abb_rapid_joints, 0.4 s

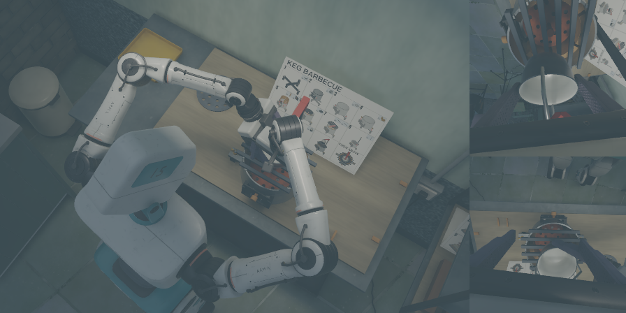R joints 143 35 -112 95 -47 98 -128, 398 -168 416, -1 1 -100, -4 100 1, 128. L joints 116 13 -98 82 123 -58 -14, 481 -125 347, 9 -56 -82, 99 17 0, 107. Torso joints 389. Base. Camera -79 -371 1683, 31 23 -92, 65 -76 3
T_ROB_R: MoveAbsJ [142.6,34.8,-112.1,94.7,-46.7,97.8,-127.8], vmax, fine, tool0;
T_ROB_R: g_MoveTo 128.0;
T_ROB_L: MoveAbsJ [115.6,12.9,-97.9,82.3,123.2,-57.9,-14.4], vmax, fine, tool0;
T_ROB_L: g_MoveTo 107.1;
Set_torso [389.1];
Set_base [0.0,0.0,0.0];

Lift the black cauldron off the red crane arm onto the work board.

T_ROB_R: MoveAbsJ [142.4,34.3,-112.9,94.3,-47.9,97.2,-126.2], vmax, fine, tool0;
T_ROB_L: MoveAbsJ [119.6,27.7,-99.1,102.5,122.0,-55.1,-10.1], vmax, fine, tool0;
T_ROB_L: g_MoveTo 97.2;
